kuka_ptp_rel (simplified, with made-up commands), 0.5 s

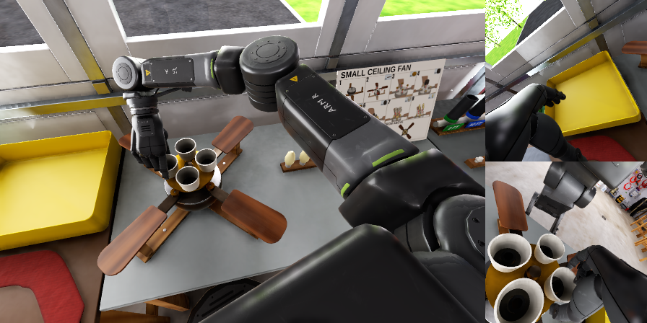R joints 92 6 -105 55 -48 95 63, 456 -16 188, 1 0 -100, -95 30 -1, 43, tips 15 7 124, 15 86 125, 6 44 74, -10 41 64, -22 40 58. L joints 117 77 -105 116 77 -69 42, 447 352 325, 0 0 -100, -100 0 0, 96, tips 15 12 123, 21 -106 124, 4 -106 125, -13 -107 122, -28 -104 102. Torso joints 357. Base. Head -28 52. Camera 62 -33 642, 54 -29 -79, -47 -88 1

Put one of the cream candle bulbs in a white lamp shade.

R: PTP_REL {A1 3.56, A2 5.66, A3 1.00, A4 6.39, A5 1.46, A6 1.15, A7 3.67}
R: SET_ring({ring_x 0.0, ring_y -1.0, ring_z 1.2})
R: SET_little({little_x 0.6, little_y -0.6, little_z 1.2})
L: PTP_REL {A1 0.03, A2 -0.05, A3 0.02, A4 0.09, A5 -0.03, A6 -0.07, A7 0.12}
